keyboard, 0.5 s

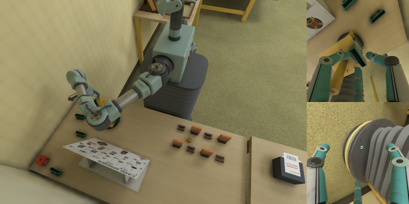R 305 1413 1030, -4 87 -49, -67 -39 -63, 142, tips 0 -82 147, 71 41 147, -71 41 147. L -405 865 552, 1 100 0, -93 1 37, 45, tips 0 31 147, 26 -15 147, -26 -15 146. Base. Camera 1820, -1 85 53, 100 1 0

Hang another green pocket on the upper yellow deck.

L> a78 f5 s8 e37
